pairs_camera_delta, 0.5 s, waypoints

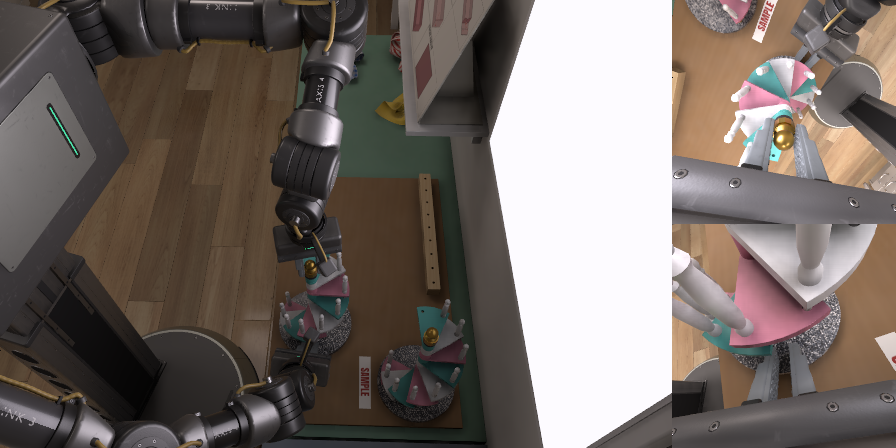R -57 263 1163, 12 -16 98, 99 13 -10, 14. L -48 81 1016, 1 57 82, -98 17 -10, 23. Base. Camera 1140, -1 -57 -82

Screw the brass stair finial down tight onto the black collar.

R: position x=-1 y=+3 z=+6 rotation rx=-0.5 ry=-0.1 rz=+0.2 | L: position x=+1 y=+1 z=+1 rotation rx=+0.4 ry=+35.3 rz=+51.2 grip=-23 | base forward=+0 left=+0 turn_left=+0.0
